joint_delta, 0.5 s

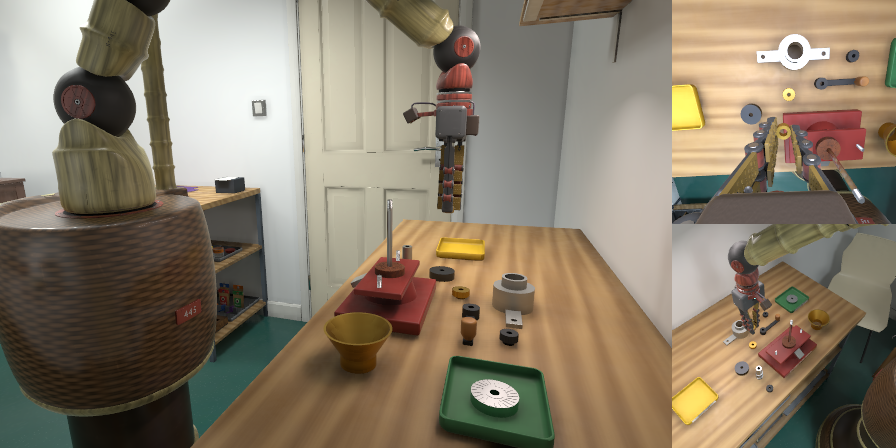R joints -28 26 27 75 0 53 24, 610 304 193, -1 -1 -100, 7 -100 1, 18. Torso joints 263. Base. Camera 755 -520 346, -42 88 -23, 91 42 -3

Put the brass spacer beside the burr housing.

R474678483360503469524490 B500500500
